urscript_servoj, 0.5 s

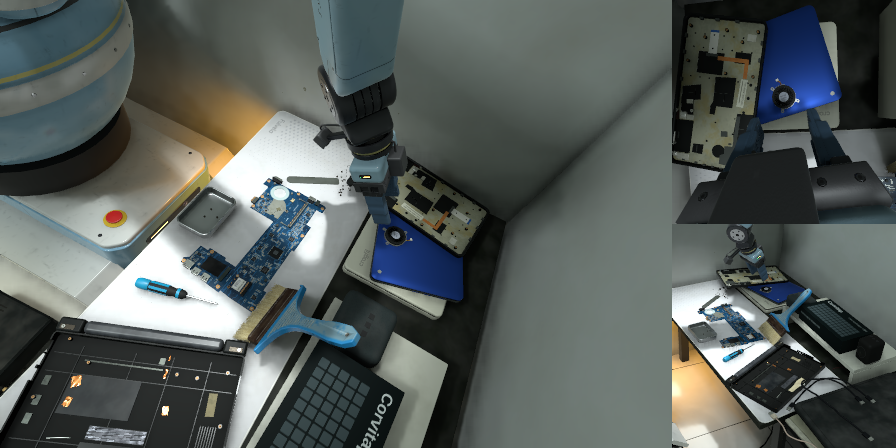R joints 18 79 27 107 28 -34 -52, 791 71 123, 45 5 -89, 11 -99 0, 56. Camera 796 -333 595, -11 56 -82, 89 43 17
servoj([0.3125, 1.3737, 0.4750, 1.8662, 0.4915, -0.5971, -0.9105])
rq_move(103)

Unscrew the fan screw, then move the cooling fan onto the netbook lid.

servoj([0.3541, 1.3288, 0.4973, 2.0015, 0.4578, -0.6723, -0.8797])
